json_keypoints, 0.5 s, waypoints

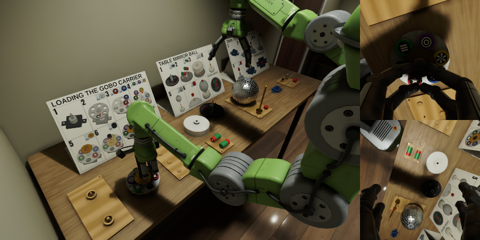R 648 38 369, 0 2 -100, 70 71 1, 126, tips 18 -74 147, 18 74 147, -18 74 147, -18 -74 147. L 457 439 75, 0 0 -100, 100 9 0, 20, tips 19 17 147, 18 -19 146, -18 -8 143, -18 7 143. Base. Camera -61 517 699, 74 -29 -61, -35 -94 2
{"right": {"points": [648.0, 35.9, 489.1, 596.8, -14.2, 368.3, 699.1, 90.0, 370.0], "thumb": [18.4, -73.8, 146.7], "index": [18.4, 73.7, 146.7], "middle": [-18.4, 73.7, 146.7], "ring": [-18.4, -73.6, 146.7]}, "left": {"points": [457.1, 439.2, 195.0, 477.1, 441.2, 75.0, 437.5, 437.7, 74.9], "thumb": [18.5, 17.2, 146.8], "index": [18.4, -18.5, 146.4], "middle": [-18.4, -7.6, 142.6], "ring": [-18.4, 7.2, 142.6]}, "base": [0.0, 0.0, 0.000]}

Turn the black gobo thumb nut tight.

{"right": {"points": [648.3, 35.6, 488.9, 597.1, -14.5, 368.1, 699.5, 89.8, 369.9]}, "left": {"points": [439.2, 448.8, 194.9, 445.1, 437.4, 74.9, 433.3, 459.7, 74.8], "thumb": [18.7, 13.1, 145.8], "index": [19.4, -13.9, 145.6], "middle": [-18.4, -14.1, 145.3], "ring": [-18.4, 13.7, 145.4]}, "base": [0.0, -0.1, 0.000]}
